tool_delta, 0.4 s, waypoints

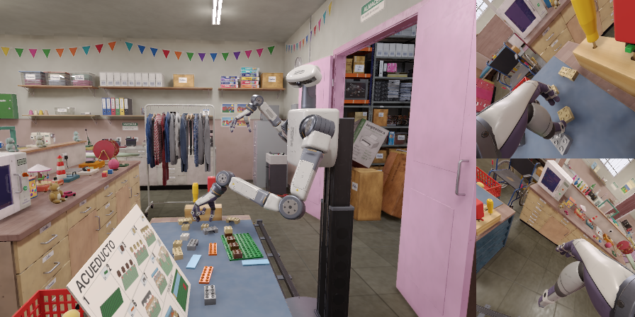R 19 70 1882, 0 100 0, -100 0 -7, 96, tips 15 -12 123, 21 106 124, 4 106 125, -13 107 122, -28 104 102. L -156 458 1300, 0 100 0, 99 0 -11, 42, tips 15 -19 124, 23 -75 125, 6 -75 125, -10 -41 66, -21 -39 60. Base. Camera 522, 0 13 99, 100 0 0

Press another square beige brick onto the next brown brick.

R500500500 L497500519500500500499t500498500i500501500m500501500r500500500l500500500 B500500500
